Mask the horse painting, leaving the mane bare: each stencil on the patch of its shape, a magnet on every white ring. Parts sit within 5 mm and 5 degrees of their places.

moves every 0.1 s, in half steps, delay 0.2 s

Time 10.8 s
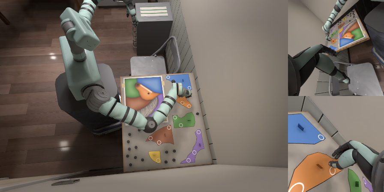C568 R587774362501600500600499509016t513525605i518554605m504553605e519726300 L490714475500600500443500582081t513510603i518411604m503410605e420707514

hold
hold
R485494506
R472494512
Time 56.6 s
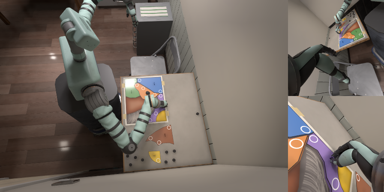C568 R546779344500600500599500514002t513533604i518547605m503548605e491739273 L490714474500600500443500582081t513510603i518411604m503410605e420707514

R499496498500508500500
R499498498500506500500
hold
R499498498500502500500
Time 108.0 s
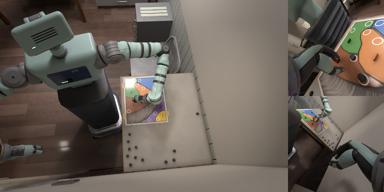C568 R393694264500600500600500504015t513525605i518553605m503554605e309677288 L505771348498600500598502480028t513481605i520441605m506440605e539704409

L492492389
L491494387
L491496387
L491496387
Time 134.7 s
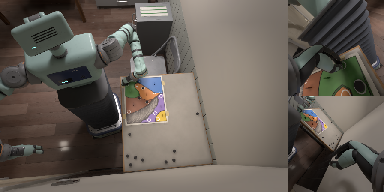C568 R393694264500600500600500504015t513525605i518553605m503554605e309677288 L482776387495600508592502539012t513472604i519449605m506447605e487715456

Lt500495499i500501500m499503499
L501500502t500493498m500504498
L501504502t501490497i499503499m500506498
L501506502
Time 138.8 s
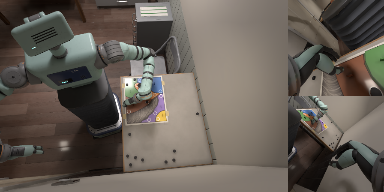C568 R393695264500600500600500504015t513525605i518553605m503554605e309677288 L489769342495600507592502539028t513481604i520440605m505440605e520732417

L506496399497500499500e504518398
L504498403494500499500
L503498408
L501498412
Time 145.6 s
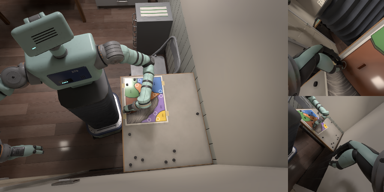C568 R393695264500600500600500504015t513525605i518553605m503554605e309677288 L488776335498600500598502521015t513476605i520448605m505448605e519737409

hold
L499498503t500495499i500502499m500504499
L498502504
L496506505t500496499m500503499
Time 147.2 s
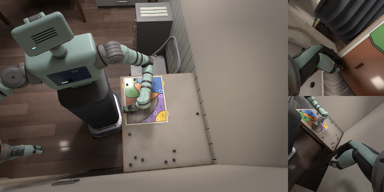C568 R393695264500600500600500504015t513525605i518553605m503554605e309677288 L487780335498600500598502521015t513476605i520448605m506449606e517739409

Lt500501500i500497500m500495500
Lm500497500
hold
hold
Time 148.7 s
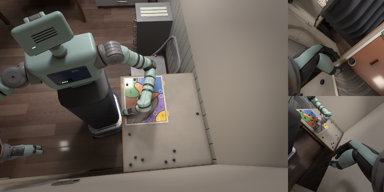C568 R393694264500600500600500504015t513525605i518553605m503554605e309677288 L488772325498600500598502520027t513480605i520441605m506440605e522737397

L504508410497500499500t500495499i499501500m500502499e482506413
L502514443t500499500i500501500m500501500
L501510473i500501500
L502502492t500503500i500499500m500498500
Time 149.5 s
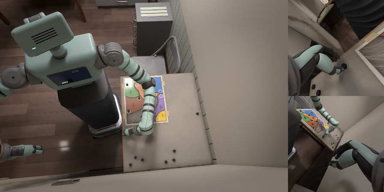C568 R393694264500600500600500504015t513525605i518553605m503554605e308677288 L490774296498600500598502520027t512480604i520441605m506441605e520738369

hold
hold
L500518500
L502538499t500497500i500502500m500502500
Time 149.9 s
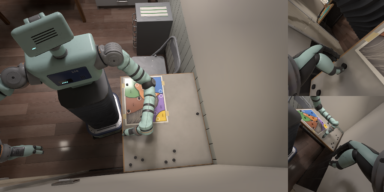C568 R393695264500600500600500504015t513525605i518553605m503554605e309677288 L490774296498600499598502520028t512481604i520441605m506440605e520738369

L502532499t500495500i500504500m500505500
L500516500
Lt500496500i500504500m500505500
L499498503t500499500i500502500m500501500
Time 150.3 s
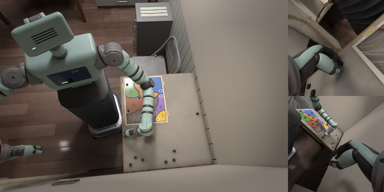C568 R393695264500600500600500504015t513525605i518553605m503554605e309677288 L491780295498600500598502520022t513478604i520443605m506443605e518740369

Lt500497499m500502499
Lt500499500i500501500m500502500
Lt500498500m500501500
L501488502t501492498i499504499m499504499
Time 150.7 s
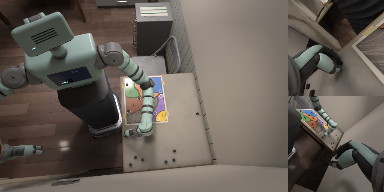C568 R393694264500600500600500504015t513525605i518553605m503554605e309677288 L491781295498600499598502520016t513475604i520446605m506446605e517741370

L501478504
L500466514t500495499i500502500m500503499
L503458529t500493498i500504499m500504498
L507462553t500491498i500505499m500505498e522488543
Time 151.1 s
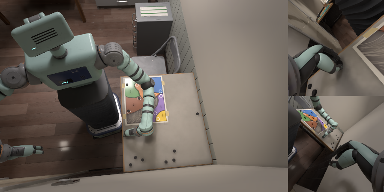C568 R393695264500600500600500504015t513525605i518553605m503554605e309677288 L491778296498600499598502520013t513473604i519447605m505447605e518740370

L509472574t501490497i499506498m500506498e519492564
L510480593t501488496i499506498m500506498e518488584
L513488608t501487496m500507498e515484601
L513492619i499507498e507480614
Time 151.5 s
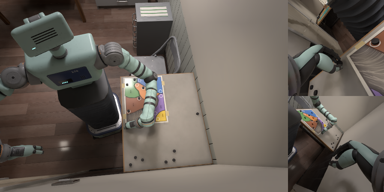C568 R393695264500600500600500504015t513525605i518553605m503554605e309677289 L492771309498600499598502520012t513473604i520448605m505448605e523737380

L515496625t501488496i499506498e498474622
L515498625t501490497m499506498e488468624
L515498625t501492498i499504499m499505498e475462623
L514498628t500493498i499503499m500504498e462456622
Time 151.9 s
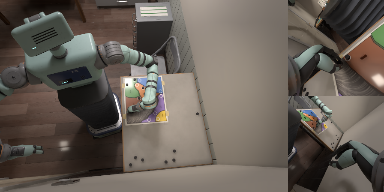C568 R393694264500600500600500504015t513525605i518553605m503554605e309677288 L495769335498600499598502521012t513472604i520448605m506448605e524733405

L514500628t500494498e450454619
L513502626t500495499m500503499e439452609
L514504624i500502500e429452599
L513514608t500493498i500503500e430464574
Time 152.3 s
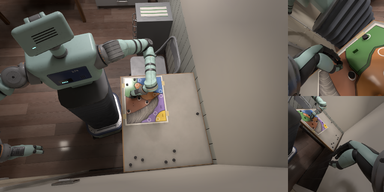C568 R393695264500600500600500504015t513525605i518553605m503554605e309677288 L498769362498600499598503520013t513473604i520448605m505448605e516724433

L510524585e438480552
L507528560t500495499i499502499m500503499
L505524540t500497499m500502499
L503512519t500498499i500501499
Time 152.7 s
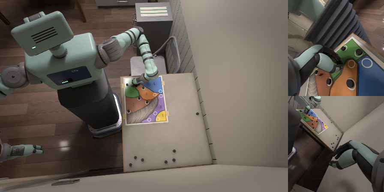C568 R393695264500600500600500504015t513525605i518553605m503554605e309677288 L500773384498600499598503520013t513473604i520448606m505448605e500716450

L502502506m500501499
Lt500495499m500502499
Lt501491498i499503500m500504499
Lt501486496i499506499m500507498
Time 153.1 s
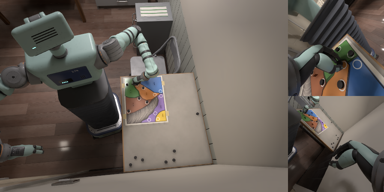C568 R393694264500600500600500504015t513525605i518553605m503554605e309677288 L501776387498600499598502520014t512474604i520448605m505448605e496716452

Li499507498m500507497
Lt501489497
Lt500492498i499504499m500505498
Lt500494499i499503499m500503499
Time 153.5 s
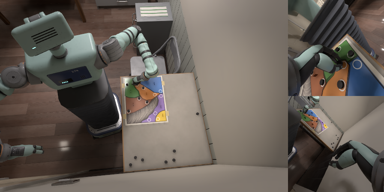C568 R393694264500600500600500504015t513525605i518553605m503554605e309677288 L501776387498600499598502520012t513472604i520448605m505448605e496716452

Lt500496499i499502500
Lt500497499i500501499m500502499
L500498500t500497499i500501500m500501500
Lt500498500
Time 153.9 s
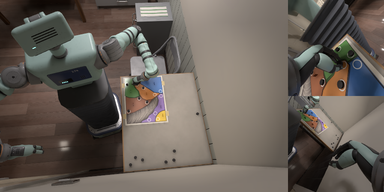C568 R393694264500600500600500504015t513525605i518553605m503554605e309677288 L501776387498600499598502520013t512474605i520448605m505448605e496716452

hold
L498498501i500501500
Lt501498499
L500502500
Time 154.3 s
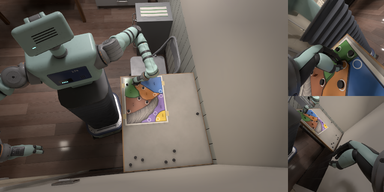C568 R393694264500600500600500504015t513525605i518553605m503554605e309677288 L501776387498600499598502520014t512474605i520448606m505448606e496716452

L501512502t501499499
L499514503
L499508503m500501500
L500504500
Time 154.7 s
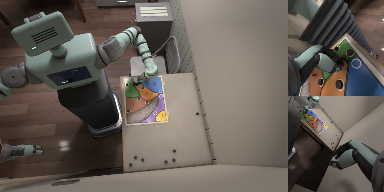C568 R393694264500600500600500504015t513525605i518553605m503554605e309677288 L501778387498600499598502520014t513475604i520448606m505448605e496717452

L500502500t500497499m500501499
Lt500498500
Lt500501500i500499500m500499500
L498500501
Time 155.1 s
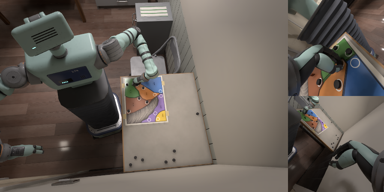C568 R393694264500600500600500504015t513525605i518553605m503554605e309677288 L501780387498600499598502520014t513475604i520448606m505448605e495718452

Lt500502500i500498500m500498500
Lt500503500i500497500m500497500
L501498502t500504500i500497500m500496500
Lt500504500i500497500
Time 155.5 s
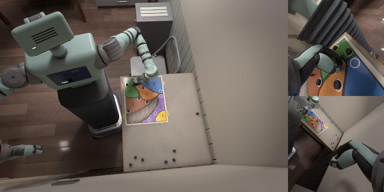C568 R393695264500600500600500504015t513525605i518553605m503554605e309677288 L501780387498600499598502520017t513476604i520446606m505447605e495718452

Lt500504500
hold
hold
hold
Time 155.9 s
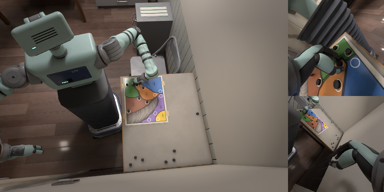C568 R393695264500600500600500504015t513525605i518553605m503554605e309677288 L501780387498600499598502520025t513480604i520443606m505443605e495718452

L498496501
Lt501501500
Lt500499500i500499500m500499500
L500498500t500498500
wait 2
L500488500i499501500
L499478498t500501501i499499500m500498500
L499468488
L499462474500498500500t500501500e523492491
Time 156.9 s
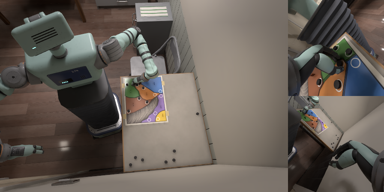C568 R393695264500600500600500504015t513525605i518553605m503554605e309677288 L501779387498600499598502520025t513479604i520442606m505442605e495718452

L499466452500494500500
L500476432500492500500
L501484412500492500500
L499488399498490501500e560538428
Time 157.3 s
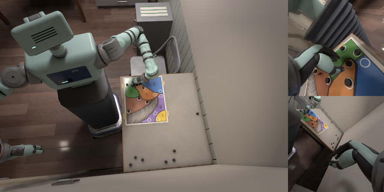C568 R393694264500600500600500504015t513525605i518553605m503554605e309677288 L501772381498600500597502522027t513480605i520441606m505441605e501716450

L499492387498490501500e555546414
L498494383500490500500e553544404
L498494383497488499500e544540398
L498496383497488499500e536538396
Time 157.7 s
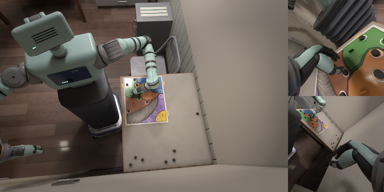C568 R393695264500600500600500504015t513525605i518553605m503554605e309677288 L501770359498600500596502529027t513481604i520441606m505440605e515723434

L498496380498490501500e527536390
L498496380498490501500e517530389
L497496381497488499500e508526391
L497498381497488499500e500522389
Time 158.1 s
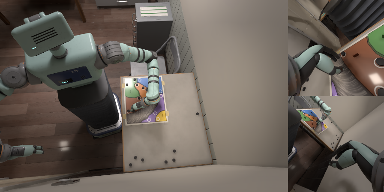C568 R393695264500600500600500504015t513525605i518553605m503554605e309677288 L502769333498600500593502536027t513481604i520441606m505440605e524731410

L498498383497490499500e492518389
L497496381497490499500e487512388
L497498381497490499500e480506388
L497498381499490498500e474498390
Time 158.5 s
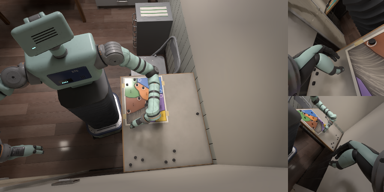C568 R393694264500600500600500504015t513525605i518553605m503554605e309677288 L502769306498600500590502544027t513481604i520441606m505440605e525736385

L497498381499488498500e468490392
L497500386497488499500e463484395
L497508403497492499500e461484410
L496516423498492497500i500502500m500501500
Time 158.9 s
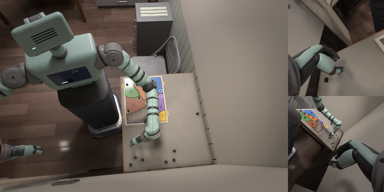C568 R393695264500600500600500504015t513525605i518553605m503554605e309677288 L502769279498600500586502551027t513481604i520441606m505440605e520735361

L497518446498494497500t500495499i500504499m500503499
L499514467t500498500i500501500m500502500
L497508485
L498502497t500503500i500497500m500498500
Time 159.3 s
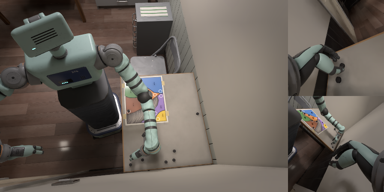C568 R393695264500600500600500504015t513525605i518553605m503554605e308677289 L502773261498600500583502556025t513480604i520443606m505442605e513731344

Lt500503500
hold
hold
hold
